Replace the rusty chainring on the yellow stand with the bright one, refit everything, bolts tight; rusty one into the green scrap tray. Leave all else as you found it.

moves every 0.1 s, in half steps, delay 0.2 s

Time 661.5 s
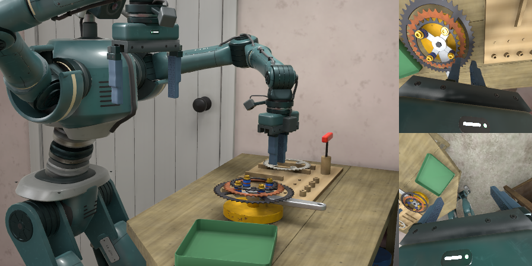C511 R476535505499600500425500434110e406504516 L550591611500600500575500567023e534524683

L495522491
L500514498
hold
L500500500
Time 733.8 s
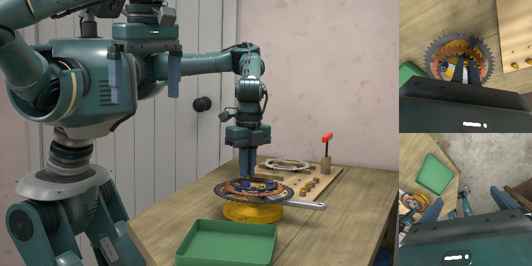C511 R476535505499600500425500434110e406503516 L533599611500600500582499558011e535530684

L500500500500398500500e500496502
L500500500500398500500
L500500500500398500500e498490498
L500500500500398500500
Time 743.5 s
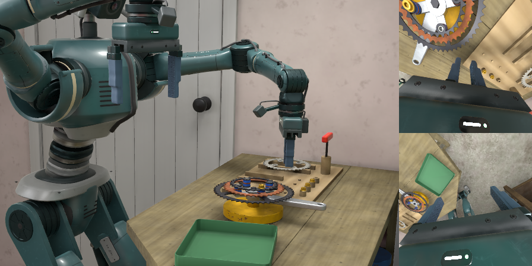C511 R476535505499600500425500434110e406503516 L558594618500600501513499599023e535529690

L442500420500582500500
L449500427500574500500
L459500442500560500500
L471502458498544500500
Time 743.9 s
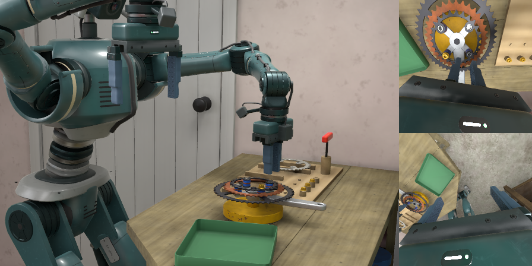C511 R476535505499600500425500434110e406503516 L544594597500600501575499566023e533530671

L483508474498526502500
L491514489500512502500
L497510496500504500500
hold
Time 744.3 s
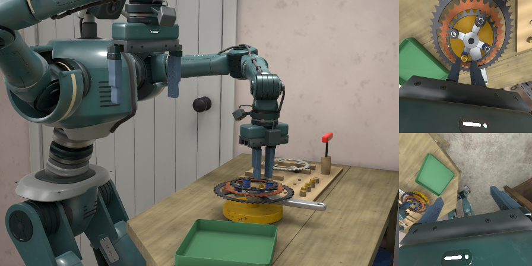C511 R476535505499600500425500434110e406503516 L540596591500600500588500547023e532532665

hold
hold
L502508502500500500497
L500516502
L500520500
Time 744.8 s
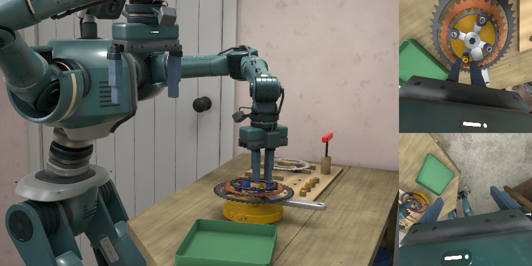C511 R476535505499600500425500434110e406503516 L540597591500600500588500547022e532532665

L500518500
L500510500e500500502
Le500496502
hold
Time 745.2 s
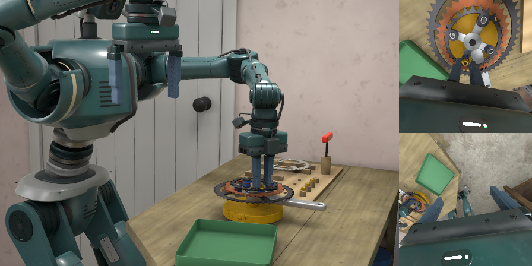C511 R476535505499600500425500434110e406503516 L540600591500600500588500547020e532534664

L500500500500500500480
hold
hold
hold
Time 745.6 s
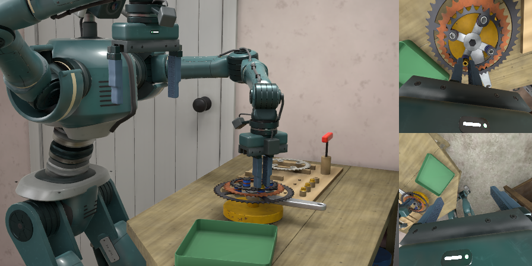C511 R476535505499600500425500434110e406503516 L540600591500600500588500547012e532533664

L500500500500498500500
L500500500500484500500
L500500500500464500500
L500500500500436500500e500494502
L500500500500412500500
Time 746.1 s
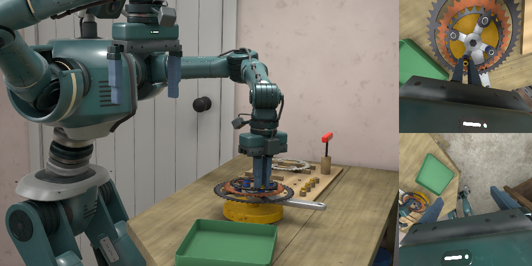C511 R476535505499600500425500434110e406503516 L540600591500600500584500555012e532534664

L500500500500400500500e498490498
L500500500500394500500
L500500500500392500500
L500500500500392500500e498490498
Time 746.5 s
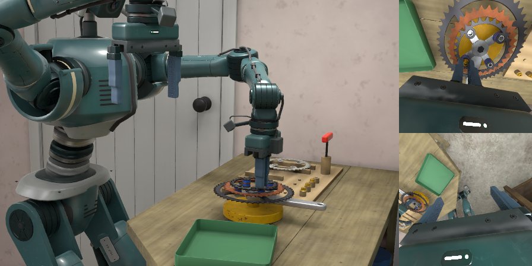C511 R476536505499600500425500434110e406503516 L540600591500600500531500595012e532532664

L500500500500394500500
L500500500500394500500
L502500500500392500500e498490498
L500500500500392500500
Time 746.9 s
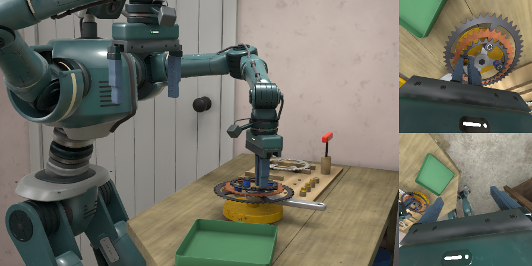C511 R476535505499600500425500434110e406503516 L540600591500600500453500588012e532531664

L500500500500392500500e497486496
L500500500500394500500
L500500500500394500500
L502500500500392500500e498492500
